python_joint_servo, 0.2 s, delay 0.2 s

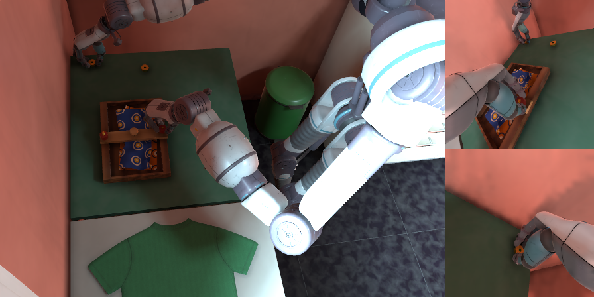R joints 41 40 -36 69 36 -47 22, 787 -430 21, 0 1 -100, 100 -8 0, 18, tips 21 37 153, 34 74 155, 9 78 155. L joints 38 24 -59 106 21 -67 27, 556 -81 74, 0 1 -100, -81 59 1, 13, tips 21 -39 153, 34 -72 155, 8 -72 154. Torso joints 561. Base. Camera 619 727 1349, -17 -48 -86, -98 16 11
right.servo_j([0.707, 0.690, -0.624, 1.204, 0.632, -0.820, 0.381])
right.gripper.move(0.018)
right.move_thumb(0.021, 0.037, 0.153)
right.move_index(0.034, 0.074, 0.155)
right.move_middle(0.009, 0.078, 0.155)
left.servo_j([0.662, 0.421, -1.031, 1.853, 0.373, -1.165, 0.475])
left.gripper.move(0.013)
left.move_thumb(0.021, -0.039, 0.153)
left.move_index(0.034, -0.072, 0.155)
left.move_middle(0.008, -0.072, 0.154)
torso.move(0.561)
base.move(0.000, 0.000, 0.000)

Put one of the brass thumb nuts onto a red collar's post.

right.gripper.move(0.004)
right.move_thumb(0.022, 0.051, 0.150)
right.move_index(0.032, 0.068, 0.153)
right.move_middle(0.009, 0.071, 0.152)
left.servo_j([0.690, 0.446, -1.050, 1.832, 0.480, -1.100, 0.359])
left.gripper.move(0.000)
left.move_thumb(0.022, -0.058, 0.147)
left.move_index(0.032, -0.062, 0.152)
left.move_middle(0.008, -0.061, 0.149)
